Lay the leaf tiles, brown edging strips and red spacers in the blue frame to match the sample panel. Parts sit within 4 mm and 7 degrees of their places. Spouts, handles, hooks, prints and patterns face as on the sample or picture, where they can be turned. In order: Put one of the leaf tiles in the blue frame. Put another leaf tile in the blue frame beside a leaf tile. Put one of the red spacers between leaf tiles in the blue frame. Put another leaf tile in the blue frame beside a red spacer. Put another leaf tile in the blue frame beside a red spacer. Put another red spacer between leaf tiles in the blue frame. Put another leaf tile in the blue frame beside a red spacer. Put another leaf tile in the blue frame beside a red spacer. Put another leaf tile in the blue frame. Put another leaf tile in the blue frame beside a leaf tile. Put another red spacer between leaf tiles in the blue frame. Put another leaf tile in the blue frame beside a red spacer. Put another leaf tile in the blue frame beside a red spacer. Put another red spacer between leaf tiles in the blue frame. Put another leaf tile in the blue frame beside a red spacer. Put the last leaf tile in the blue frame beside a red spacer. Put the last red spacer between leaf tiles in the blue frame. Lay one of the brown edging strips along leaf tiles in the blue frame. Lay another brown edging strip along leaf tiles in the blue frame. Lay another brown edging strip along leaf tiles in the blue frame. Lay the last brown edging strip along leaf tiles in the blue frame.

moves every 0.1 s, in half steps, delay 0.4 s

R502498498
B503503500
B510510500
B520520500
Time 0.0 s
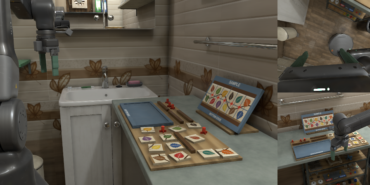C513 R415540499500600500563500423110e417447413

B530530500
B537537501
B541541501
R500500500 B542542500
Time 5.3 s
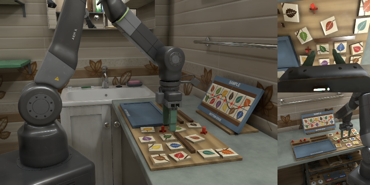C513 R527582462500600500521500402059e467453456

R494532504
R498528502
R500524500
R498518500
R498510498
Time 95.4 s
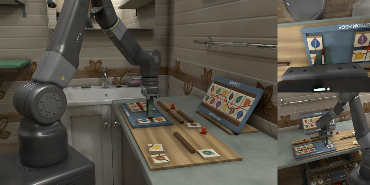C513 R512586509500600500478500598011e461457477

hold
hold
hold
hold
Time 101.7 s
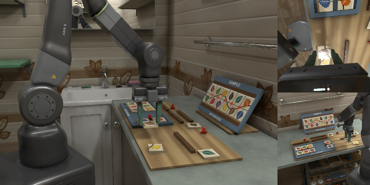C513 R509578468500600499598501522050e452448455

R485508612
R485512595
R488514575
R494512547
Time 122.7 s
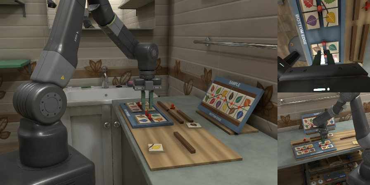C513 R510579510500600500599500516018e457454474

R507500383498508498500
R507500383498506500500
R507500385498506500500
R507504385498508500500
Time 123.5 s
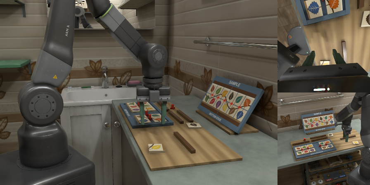C513 R513580460500600500600500506060e456449452

R502514476498502500500
R499508492
R500502500500500500500
hold
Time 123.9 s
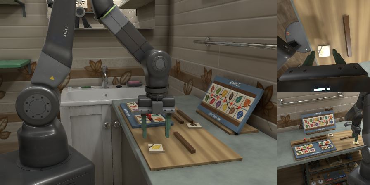C513 R515584443500600500600500503060e461450447

hold
R498500500
hold
hold
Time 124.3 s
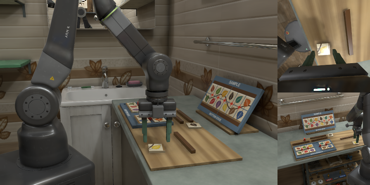C513 R515585442500600500600500502060e463450447

R496500502
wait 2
R500500500
hold
R500506500
R500518500
R500524500
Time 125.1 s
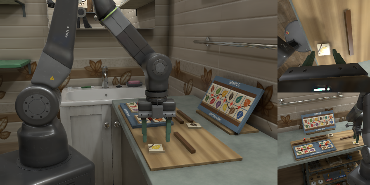C513 R515585442500600500600500502060e463450447

R498522500
R498514500
R498506500
R498502500500500500488
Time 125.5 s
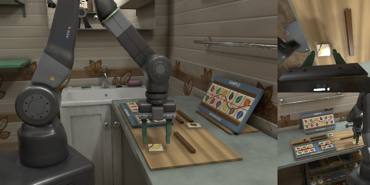C513 R515588442500600500600500502060e466451448

hold
hold
hold
hold
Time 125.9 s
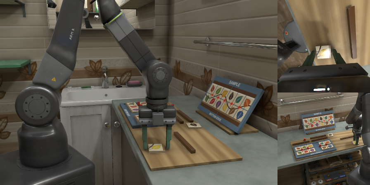C513 R515591442500600500600500502060e468452448

hold
R498494500
R498486500
R498474502
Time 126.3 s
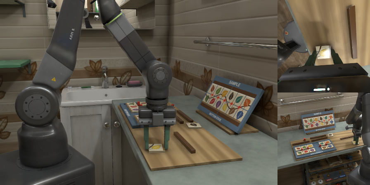C513 R515591442500600500600500502050e468452448

R498460504500502500500
R497456512500512500500
R494458527500528500500
R491468543500544500500
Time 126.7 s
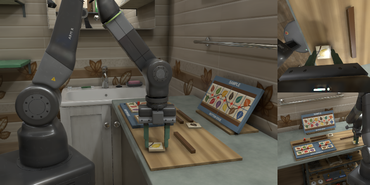C513 R515588442500600500600500502050e465451448

R489482559500558500500
R485492569500568500500
R486498575500574500500
R486500575500576500500
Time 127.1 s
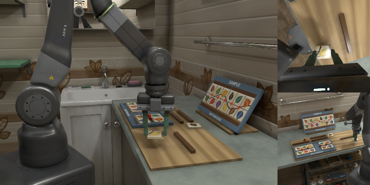C513 R514579448500600500598500482050e456448448

R486500575500576500500
R486498573502576500500
R486498573502574500500
R486500575502574502500
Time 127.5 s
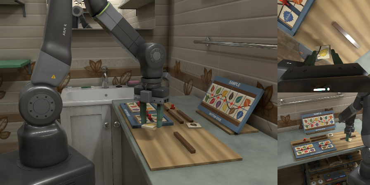C513 R511578464500600499575499434050e454448453

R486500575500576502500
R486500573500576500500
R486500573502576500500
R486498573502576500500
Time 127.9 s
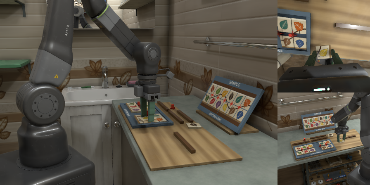C513 R508578480500600500527500404050e453449459

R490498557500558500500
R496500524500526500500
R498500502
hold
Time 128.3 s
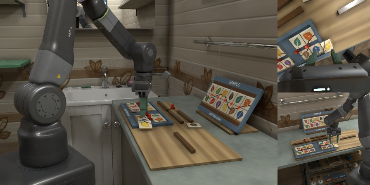C513 R505578497499600500470499405048e453450466

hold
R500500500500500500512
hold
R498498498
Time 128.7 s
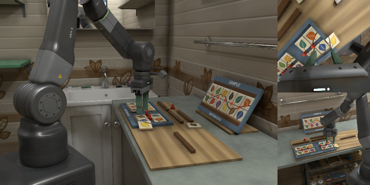C513 R504578500499600499459499409048e453451467

R498498498
hold
hold
hold
hold
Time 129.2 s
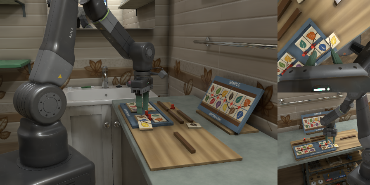C513 R504578500499600499459499409058e453451467

hold
hold
R500498498
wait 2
R500500496502498500496
R501502492504494500500
R503504484510484501500
R502506478516474503500
R504508472522466500500
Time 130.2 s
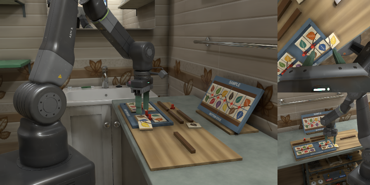C513 R504578500499600500460500408060e453451467

R505510465526460500500
R507512461528458498500
R507510463528460496500
R506508469524464496500
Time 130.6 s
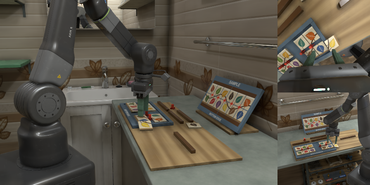C513 R505580495497599511477510403056e454450463

R504506476518470495500
R501504486512482495500
R499502492506492498500
R498500496502496500500
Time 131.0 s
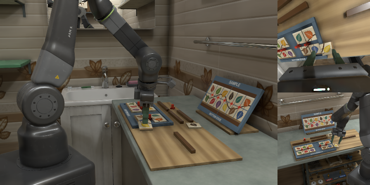C513 R507582488493595530506531405056e459450457

hold
hold
R498512506
R497524510498502500500
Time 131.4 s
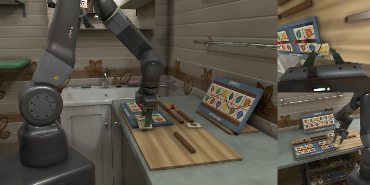C513 R507583486492593535515536408056e461450456

R497526508
R496518506
R498510504
R498504502500500498492
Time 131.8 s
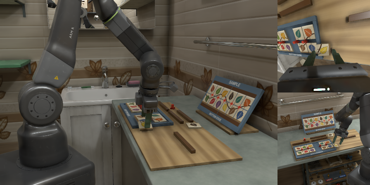C513 R507586487492594535515535408056e463451457

hold
hold
hold
hold
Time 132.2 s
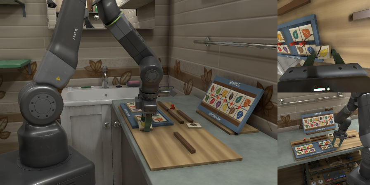C513 R507589488493594534515535408056e465453459

hold
hold
R498490498
R498478498
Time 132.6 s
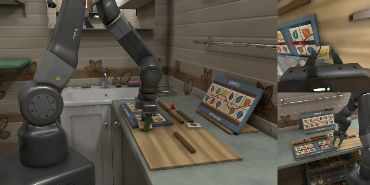C513 R507589488493594534515535407050e465452459

R498466502500502502500
R498458506498506502500
R495456516494516504500
R492460531491532509500
R490476547485550513500
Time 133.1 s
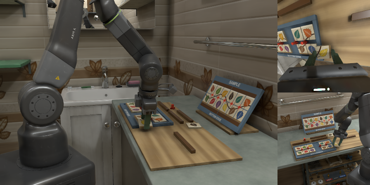C513 R507584488493594534514535407050e461451457

R489490559481562516500
R489496565479570516500
R487500567479574514500
R485502567481576512500
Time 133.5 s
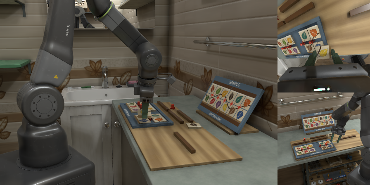C513 R506577494494596528490528404050e453449457

R487500567483576507500
R487504565482574505500
R487510563482572503500
R488516553484564501500
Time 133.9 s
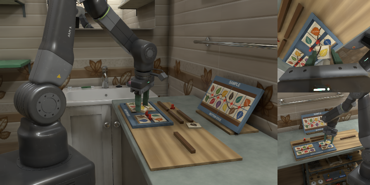C513 R503577509496599515439510422050e452450466

R491520543488552501500
R496518526494532500500
R497514510498516500500
R498504502
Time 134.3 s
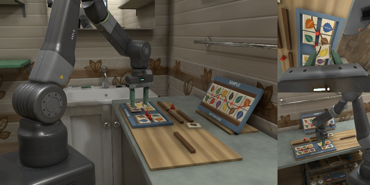C513 R500579523498600502407499463050e453454478

hold
hold
hold
hold
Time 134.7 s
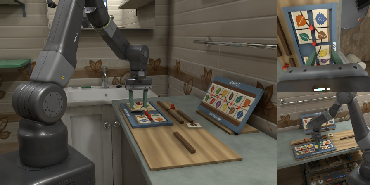C513 R500582527498600499402498478050e454457483

R500512498
R500524498
R498526498
R498520498
R500514496
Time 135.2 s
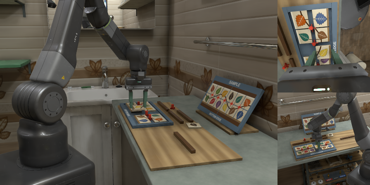C513 R500583527498600500402498478050e455457483

R500508494
R500504496
R500502496500502498504
hold
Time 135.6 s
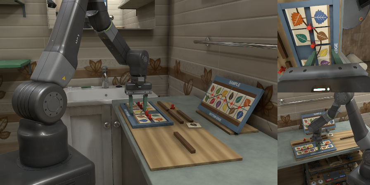C513 R500588527498600500402498478050e456459486

R500500498500500500500
hold
hold
hold
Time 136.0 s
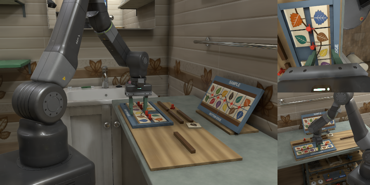C513 R500589526499600500402499479050e456459486

hold
R500490498
R500482498
R500474496500498500500
R506468494500494500500
R523466484502482500500
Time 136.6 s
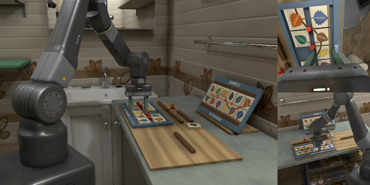C513 R500589526499600499402498479054e456459486

R542468473502468500504
R565480459500452500500
R582490447500440498500
R590496443500434498500
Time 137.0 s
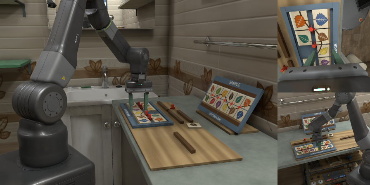C513 R501583525499600500403499475054e455456482

R592498441500430498500
R592500441500430500500
R592500443500430500500
R592504443500430498500
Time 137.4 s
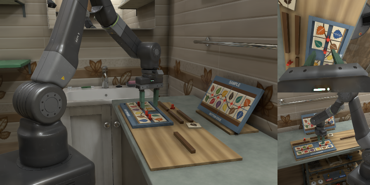C513 R517579516499600500420499440058e463457477

R588510443500432498500
R574516450500442498500
R559522463500454498500
R536520477500470498500
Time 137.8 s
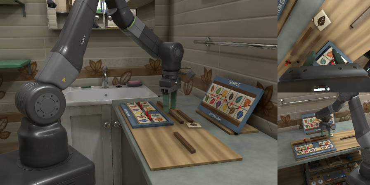C513 R537579504499600500462500408058e475461474

R517514489500486498500
R504506496
hold
R498498500500500500500
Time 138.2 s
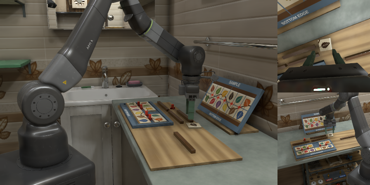C513 R553584494499600500501500400058e485467473

hold
R498500500
R498510500
R498522500
R498524500
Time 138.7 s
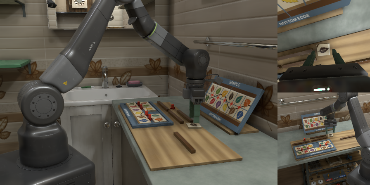C513 R554585493500600500505500400058e486467473

R498518498
R498510498
R498504500500500500491
R498500500
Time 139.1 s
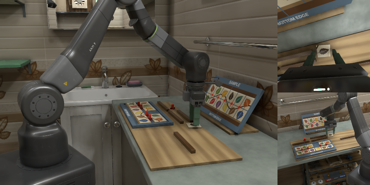C513 R555589493500600500505500400058e488469474

hold
hold
R498496500
R498488500
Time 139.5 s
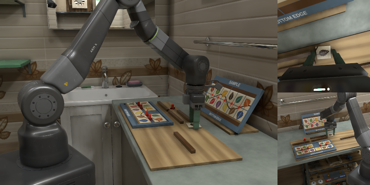C513 R554591493500600500505500400057e488470474

R498478500
R496466500500498498500
R494458502500494498500
R483456513500480500500
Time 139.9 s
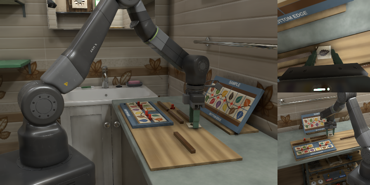C513 R554590493500600500505500400050e488469474

R472460524500466500500
R459474537500450500500
R449486546500438500500
R444494552500430500500
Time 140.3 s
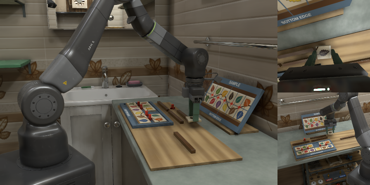C513 R553582494500600500512500401050e483465472

R442498553500428500500
R442500553500428500500
R444500552500428498500
R444498554500428498500
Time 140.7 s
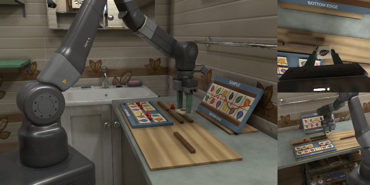C513 R543578504501600500554500416050e475462475

R442498553500428500500
R444502552500428500500
R446506550500432500500
R451510542500440500500
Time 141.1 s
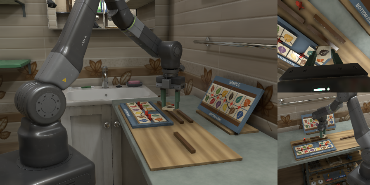C513 R530578516501600500590499457050e468460479

R462512533500452500500
R477512520500470500500
R489508509500486500500
R494504502
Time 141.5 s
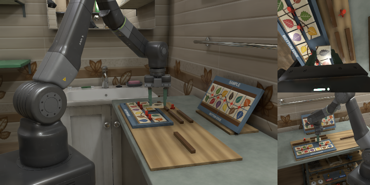C513 R519580527501600500600499507050e463460484

hold
R500498498
hold
hold
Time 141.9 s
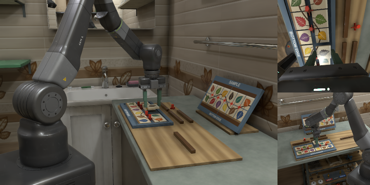C513 R515582530502600500598498522050e462461486

hold
R498510498
R498524498
R498526498
R500520498
R500514496
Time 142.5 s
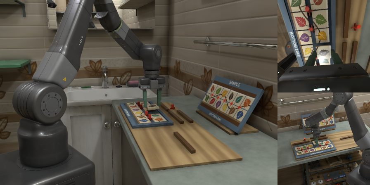C513 R515582530501600500598498522050e462461487

R500508496
R500504496
R500502496500500500504
R500500498
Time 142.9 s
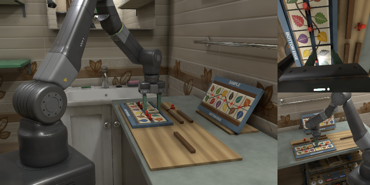C513 R515588530501600500598499522050e464463489

hold
hold
hold
hold
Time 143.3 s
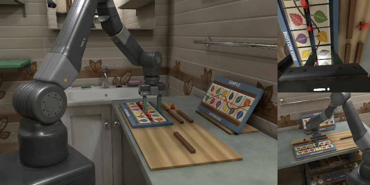C513 R515589530501600500598499522050e464463489

hold
R498490498
R500482498
R502472500
R504468506500498500500
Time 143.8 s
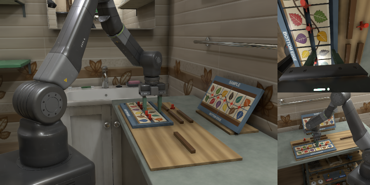C513 R516589530501600500598499522054e464464489

R515468517500496500500
R533470532500494500468
R550480546500490500500
R563490557500486500500
